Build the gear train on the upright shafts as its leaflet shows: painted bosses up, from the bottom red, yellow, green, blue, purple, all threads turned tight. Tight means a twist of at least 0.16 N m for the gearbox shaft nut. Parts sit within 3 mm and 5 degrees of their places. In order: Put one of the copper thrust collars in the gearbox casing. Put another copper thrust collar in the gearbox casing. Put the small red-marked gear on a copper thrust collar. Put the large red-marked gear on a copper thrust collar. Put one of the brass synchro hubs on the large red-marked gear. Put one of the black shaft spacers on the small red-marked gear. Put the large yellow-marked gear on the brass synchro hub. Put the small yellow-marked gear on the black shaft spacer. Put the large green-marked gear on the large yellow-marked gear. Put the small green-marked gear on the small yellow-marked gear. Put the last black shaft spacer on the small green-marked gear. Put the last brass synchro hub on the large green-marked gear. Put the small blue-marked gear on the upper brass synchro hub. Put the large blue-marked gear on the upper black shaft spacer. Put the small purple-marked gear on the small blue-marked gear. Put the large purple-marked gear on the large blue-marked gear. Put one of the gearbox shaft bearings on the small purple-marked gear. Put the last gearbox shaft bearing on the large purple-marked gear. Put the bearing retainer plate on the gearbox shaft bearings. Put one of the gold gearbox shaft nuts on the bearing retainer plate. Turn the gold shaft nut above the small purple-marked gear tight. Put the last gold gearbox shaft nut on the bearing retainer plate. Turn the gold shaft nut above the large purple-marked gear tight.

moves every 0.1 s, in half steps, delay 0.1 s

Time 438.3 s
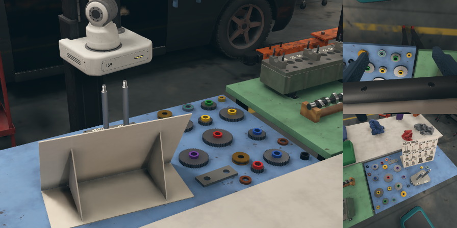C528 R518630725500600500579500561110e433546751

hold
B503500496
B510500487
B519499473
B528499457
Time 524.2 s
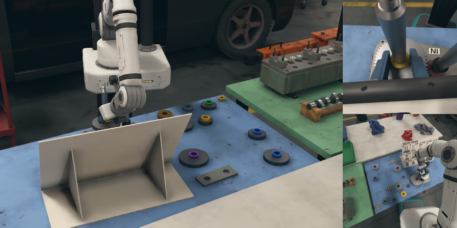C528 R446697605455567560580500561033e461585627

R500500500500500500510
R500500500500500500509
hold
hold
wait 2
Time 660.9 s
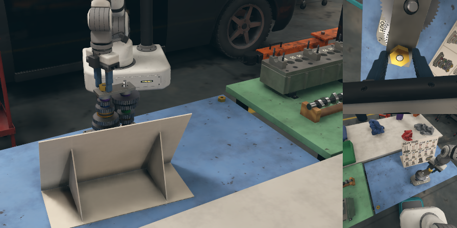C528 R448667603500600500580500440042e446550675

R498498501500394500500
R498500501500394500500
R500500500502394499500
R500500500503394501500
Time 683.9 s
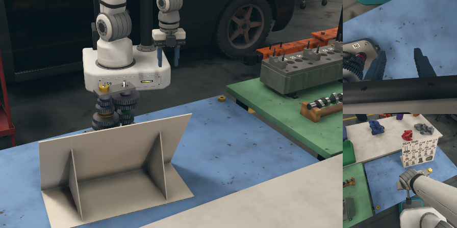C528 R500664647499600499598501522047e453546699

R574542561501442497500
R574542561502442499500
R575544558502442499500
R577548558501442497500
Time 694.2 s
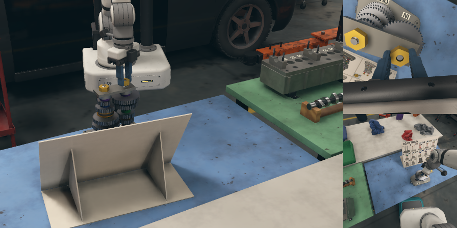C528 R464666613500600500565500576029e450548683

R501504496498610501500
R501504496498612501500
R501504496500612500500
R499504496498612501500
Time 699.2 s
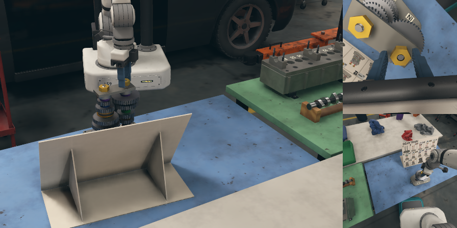C528 R464667612500600500521500598041e450548682

R500500500500394500500
R500498500500394500500
R500498500500394500500
R500500500500394500500
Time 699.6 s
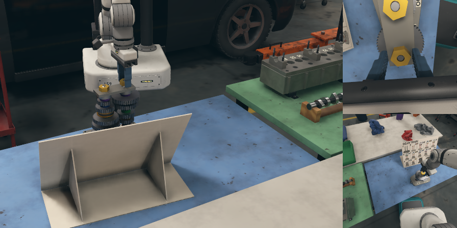C528 R464667612501600500444500583041e450548682

R498500501500410500500
R498500501500452500500
hold
hold
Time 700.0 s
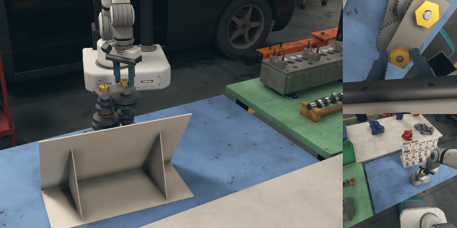C528 R464667612501600500410500544041e450548682

R502500499500500500483
hold
R500498500
hold
hold
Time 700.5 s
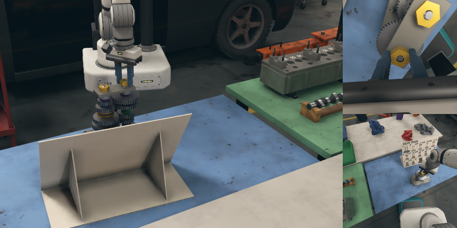C528 R464667612501600501410500544030e450548682

hold
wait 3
R500498500500546500500
R500498500498592501500
R502498499498606501500
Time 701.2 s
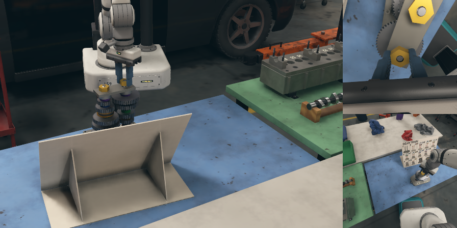C528 R464667612500600500423500564029e450548682

R502498499500606500500
R502498499500608500500
R502498499500608500500
R501498497500608500500
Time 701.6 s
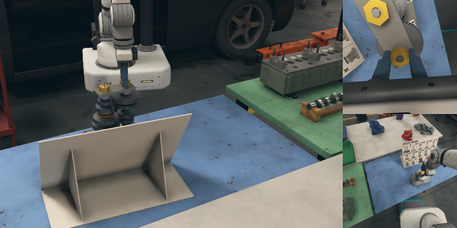C528 R464667612500600500494500600029e450548682

R503498497500608500500
R503498497498608501500
R503498497498606501500
R501498496500606500500
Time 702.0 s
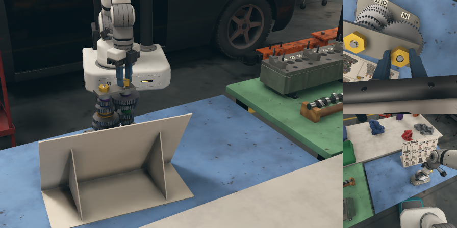C528 R464667613500600500568500573029e450548682

R501498496498608501500
R501498496498608501500
R501498496498608501500
R500498494498608501500
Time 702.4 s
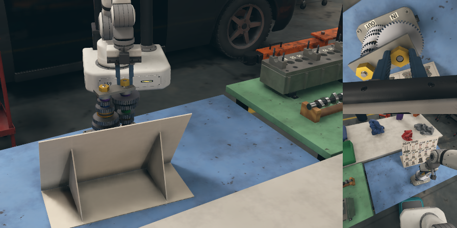C528 R464667613500600500600500501029e450548682

R498498494498608501500
R498498494498608501500
R498498494498608501500
R496498495498606501500
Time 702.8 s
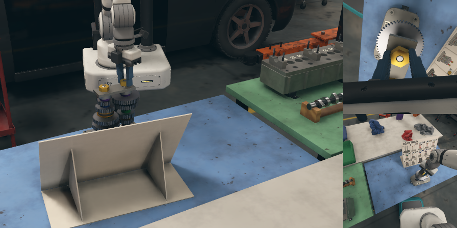C528 R464667613500600501569500427029e450548682

R497498497498606501500
R497498497499608503500
R497498497499608503500
R497498497498608501500
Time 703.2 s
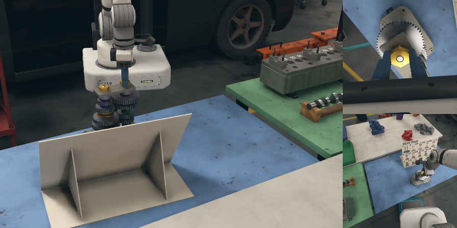C528 R464667612500600500494500400029e450548682

R497498499500608500500
R497498499501608502500
R497498499499600503500
R497498499500562500500
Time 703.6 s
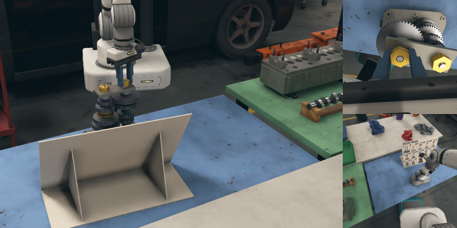C528 R464667612500600501424501435029e450548682

R498498501500522500500
hold
hold
R498498501500498500512
hold
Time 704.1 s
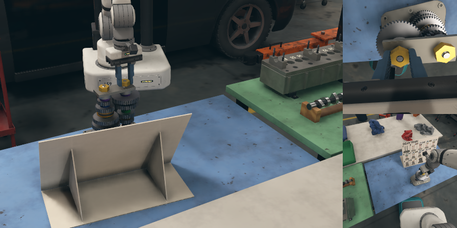C528 R464667612500600500413501451029e450548682

hold
hold
R500500500500492500500
R500500500500456500500
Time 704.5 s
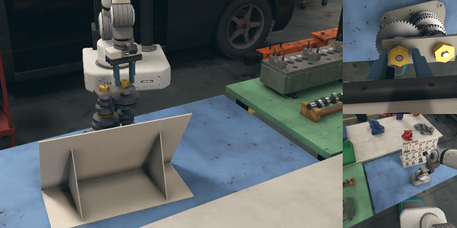C528 R464667612500600500413501450041e450548682

R500500500501416502500
R500500500501398502500
R500500500500394500500
R500500500500394500500
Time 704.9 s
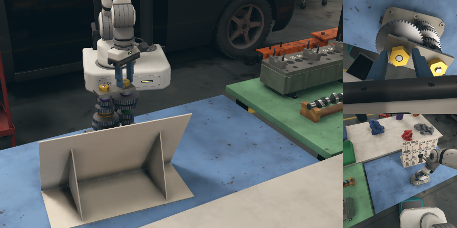C528 R464667612499600500450500413041e450548682

R500500500500394500500
R500500500500394500500
R498498501500394500500
R500498500502394499500
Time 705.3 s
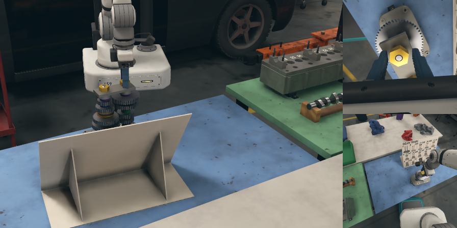C528 R464667612500600500528500404041e450548682

R500500500502394499500
R500502500500394500500
R500500500500394500500
R500498500500394500500
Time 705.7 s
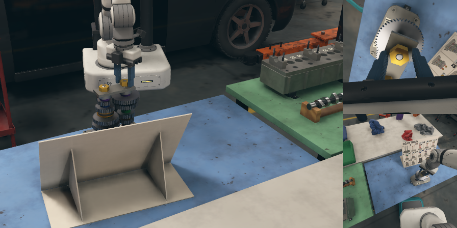C528 R464667612500600500589500454041e450548682

R500500500500394500500
R500500500500394500500
R500500500501394502500
R500500500501394502500
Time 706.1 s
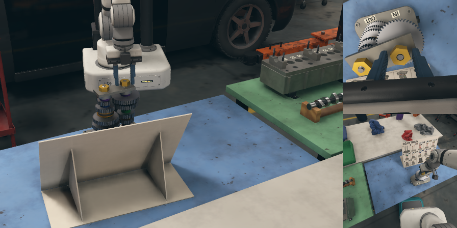C528 R464667612500600500595500532041e450548682

R500500500500394500500
R500498500500394500500
R500498500500394500500
R501500502500394500500
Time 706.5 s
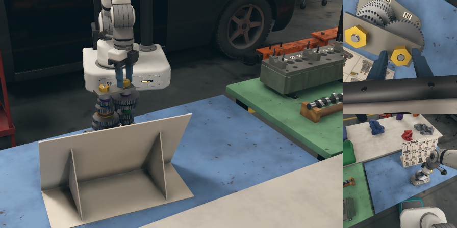C528 R464667612500600500542500591041e450548682

R500500500500394500500
R500500500500394500500
R500500500500394500500
R500500500500394500500
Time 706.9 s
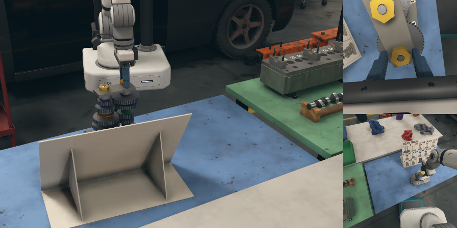C528 R464667612500600500464500593041e450548682

R500500500500402500500
R500500500500438500500
hold
hold
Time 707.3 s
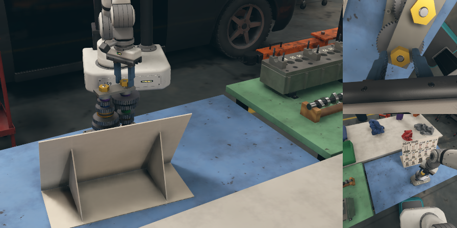C528 R464667612500600500414500551041e450548682

R500498500500500500483
hold
hold
hold
hold
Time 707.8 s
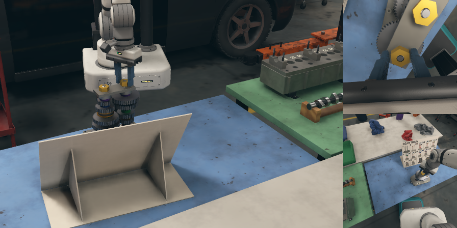C528 R464667612500600500413500550036e450548682

hold
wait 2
R500500500500546500500
R500500500500590500500
R502500499500604500500
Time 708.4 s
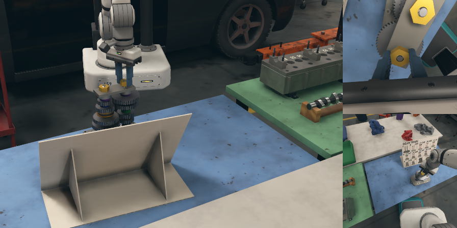C528 R464667612500600500421500561029e450548682

R502500499500606500500
R502500499500606500500
R502500499500606500500
R501500497500606500500
